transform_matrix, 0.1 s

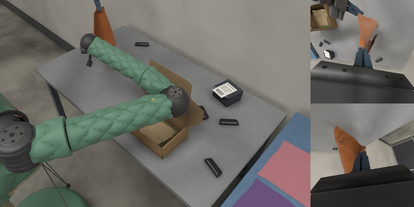R 653 156 244, 41 60 -69, -81 59 3, 2. L 760 204 427, 1 -25 -97, 31 92 -24, 3. Base. Camera 25 -889 1052, 51 48 -72, 69 -72 1
right matrix: -0.418 -0.810 0.411 0.653 -0.544 0.585 0.601 0.156 -0.728 0.027 -0.685 0.244; gripper: 0.002
left matrix: -0.951 0.308 0.006 0.760 0.296 0.922 -0.251 0.204 -0.083 -0.237 -0.968 0.427; gripper: 0.003
base: 0.000 0.000 0.000

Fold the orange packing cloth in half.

right matrix: -0.459 -0.799 0.389 0.644 -0.575 0.601 0.555 0.135 -0.677 0.031 -0.736 0.254; gripper: 0.000
left matrix: -0.980 0.198 -0.017 0.763 0.196 0.951 -0.239 0.198 -0.031 -0.237 -0.971 0.423; gripper: 0.006
